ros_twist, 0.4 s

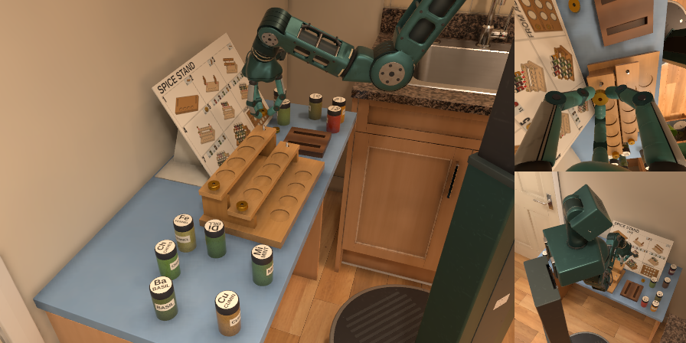R 401 307 159, 0 0 -100, -100 5 0, 20, tips 0 -18 152, 15 9 152, -17 10 152. Base. Camera -497 797 680, 73 -38 -57, -48 -88 -3

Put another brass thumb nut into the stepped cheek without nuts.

twist: {linear: {x: 0.001, y: -0.006, z: -0.057}, angular: {x: 0.00, y: 0.00, z: 0.00}}
gripper: {position: 0.006}
thumb: {thumb_x: 0.000, thumb_y: 0.000, thumb_z: 0.000}
index: {index_x: 0.000, index_y: 0.000, index_z: 0.000}
middle: {middle_x: 0.000, middle_y: 0.000, middle_z: 0.000}
cmd_vel: {linear: {x: 0.000, y: 0.000}, angular: {z: 0.000}}
